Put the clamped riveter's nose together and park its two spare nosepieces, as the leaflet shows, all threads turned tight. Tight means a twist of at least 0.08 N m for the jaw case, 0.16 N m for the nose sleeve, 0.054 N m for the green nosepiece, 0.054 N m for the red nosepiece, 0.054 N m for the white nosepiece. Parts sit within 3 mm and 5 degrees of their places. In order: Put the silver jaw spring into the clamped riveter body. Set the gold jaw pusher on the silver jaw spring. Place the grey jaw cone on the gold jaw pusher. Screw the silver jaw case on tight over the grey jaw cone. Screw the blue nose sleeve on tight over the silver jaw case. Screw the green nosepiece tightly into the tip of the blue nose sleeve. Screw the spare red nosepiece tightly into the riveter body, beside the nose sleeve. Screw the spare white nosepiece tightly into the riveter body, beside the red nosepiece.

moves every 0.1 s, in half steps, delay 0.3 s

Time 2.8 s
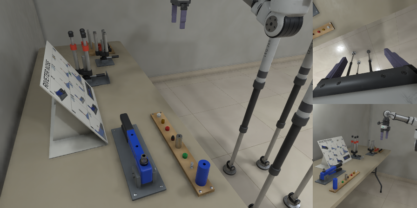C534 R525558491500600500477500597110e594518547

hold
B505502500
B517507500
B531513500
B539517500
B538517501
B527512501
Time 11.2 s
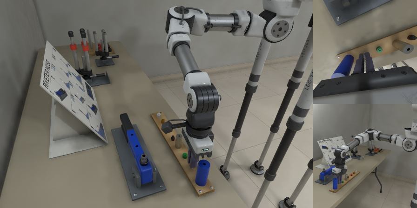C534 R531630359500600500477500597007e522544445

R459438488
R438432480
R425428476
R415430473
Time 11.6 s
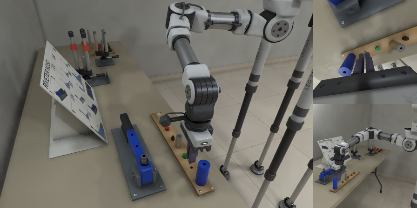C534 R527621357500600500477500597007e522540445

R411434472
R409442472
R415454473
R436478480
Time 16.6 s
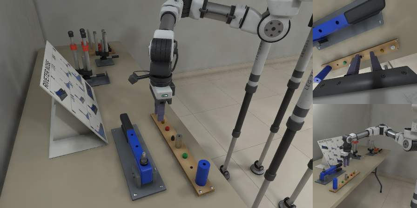C534 R508615403500600499477501597030e527534486

R507542531
R502524512
hold
hold
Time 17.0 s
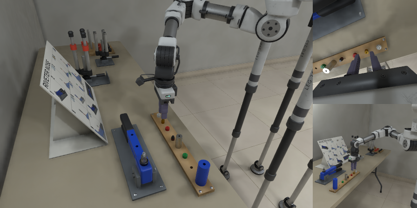C534 R510625413500600499477501597030e531538497

hold
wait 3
R502512498
R502524498
R500530498
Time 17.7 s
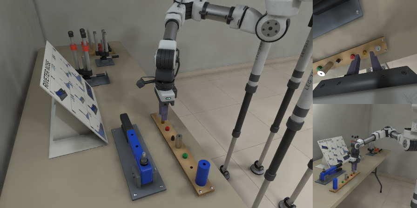C534 R510626413500600500477500597030e531539497

R500526500
R500518500
R500510500
R500504500
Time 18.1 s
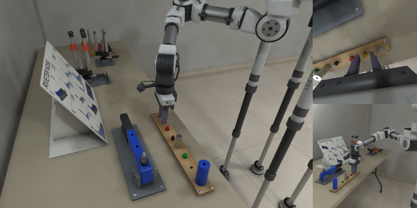C534 R510631413500600500477500597030e531542496

hold
hold
R500500500500500500477
hold
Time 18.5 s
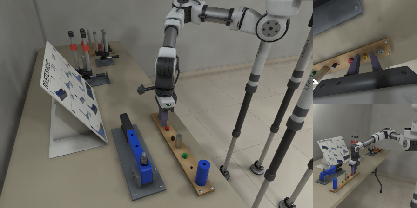C534 R510632413500600500477500597030e530542496

hold
hold
hold
hold
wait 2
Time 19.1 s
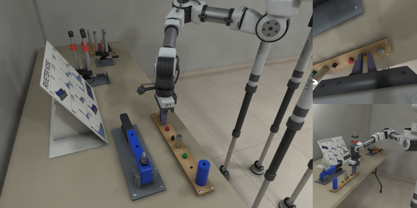C534 R510632413500600500477500597013e530542496

R500486500
R500472498
R495462481
R490458460
R485452437
R482448420
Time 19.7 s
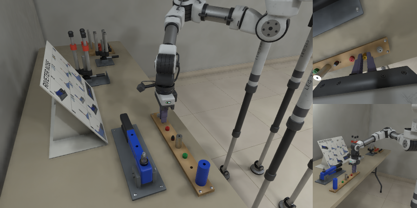C534 R510627411500600499477500597013e530540496

R479448410
R480450406
R480452406
R478454406
